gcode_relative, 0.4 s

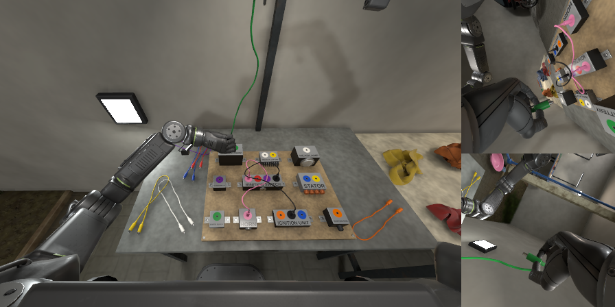R 503 -53 609, 75 57 -34, -59 80 4, 0, tips 15 30 90, 16 49 91, 5 37 53, -9 36 47, -18 35 43. L 519 -6 214, 63 -64 -45, 70 72 -4, 0, tips 14 -29 89, 16 -47 91, 5 -37 57, -8 -34 51, -18 -33 46. Base. Head 0 50. Camera 131 1 620, 64 0 -77, 0 -100 0

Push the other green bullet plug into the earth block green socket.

T1 G91 G1 X14.1 Y-31.3 Z-8.1
T2 G91 G1 X-0.4 Y-0.4 Z8.0
T2 M100 (middle) 0.0 -0.1 -1.5
T2 M100 (ring) -0.9 0.1 -1.7
T2 M100 (little) -0.3 -1.1 -2.0
